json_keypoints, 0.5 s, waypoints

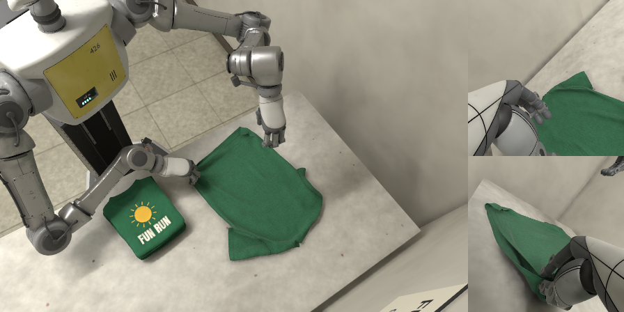R 421 37 36, 22 15 -96, 79 55 26, 0, tips 20 56 130, 25 65 137, 5 58 134, -11 54 132. L 600 198 305, -14 10 -98, -81 56 17, 53, tips 13 -16 134, 25 -85 136, 7 -85 136, -12 -86 131. Base. Camera 817 -301 1165, -25 39 -89, 81 58 3
{"right": {"points": [395.0, 18.3, 151.7, 413.0, 31.0, 33.3, 428.8, 42.1, 38.6], "thumb": [19.8, 55.8, 129.5], "index": [25.2, 65.2, 136.9], "middle": [4.8, 58.2, 134.0], "ring": [-11.1, 54.1, 131.5]}, "left": {"points": [616.4, 186.4, 423.4, 570.1, 218.9, 311.5, 628.9, 177.9, 298.9], "thumb": [12.9, -16.1, 134.3], "index": [24.8, -85.0, 135.6], "middle": [6.8, -85.3, 135.8], "ring": [-11.9, -85.6, 131.4]}, "base": [0.0, 0.0, 0.000]}

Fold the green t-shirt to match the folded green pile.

{"right": {"points": [395.3, 18.2, 151.7, 413.3, 30.8, 33.3, 429.1, 41.9, 38.6], "thumb": [21.8, 80.9, 113.5], "index": [20.7, 36.3, 123.6], "middle": [5.5, 48.8, 129.0]}, "left": {"points": [641.4, 133.3, 387.5, 600.1, 164.4, 273.7, 655.3, 123.4, 263.8], "thumb": [13.0, -19.9, 133.8], "index": [24.7, -82.8, 135.1], "middle": [6.8, -83.5, 135.3], "ring": [-11.6, -83.5, 131.4]}}
